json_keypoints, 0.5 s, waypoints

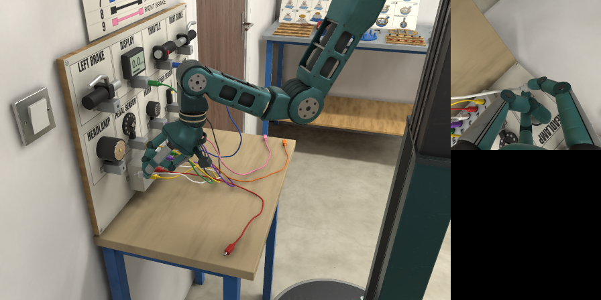R 507 280 1010, 59 37 -72, 64 32 70, 21, tips 0 29 104, 11 6 149, -13 8 150. Base. Camera 121 970 1511, 25 -83 -50, -96 -29 0
{"arm": {"points": [435.4, 236.6, 1096.4, 493.4, 273.9, 996.1, 519.8, 287.0, 1024.6], "thumb": [0.0, 28.6, 103.7], "index": [11.0, 6.4, 148.8], "middle": [-13.0, 7.5, 149.7]}, "base": [0.0, 0.0, 0.000]}

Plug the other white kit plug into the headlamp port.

{"arm": {"points": [435.2, 237.8, 1094.1, 503.8, 255.8, 996.4, 523.6, 257.3, 1014.3], "thumb": [0.0, 28.5, 103.8], "index": [-1.0, -1.1, 141.2], "middle": [-0.1, -0.4, 141.9]}}
